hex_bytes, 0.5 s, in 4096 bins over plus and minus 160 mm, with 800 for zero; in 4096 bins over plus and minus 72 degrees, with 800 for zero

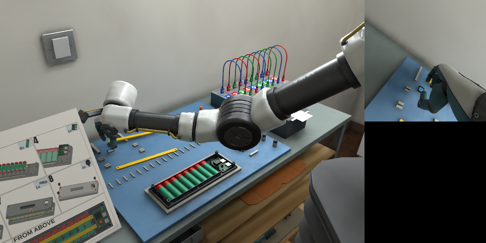R -236 545 780, 0 100 0, -61 0 79, 15, tips 17 26 107, 17 68 108, 6 44 74, -10 40 66, -22 39 60. Base. Camera 595, -1 51 86, 100 1 0

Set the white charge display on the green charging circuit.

78F81893780280180ED7A800800800800800800800800800800800800800800800800800800
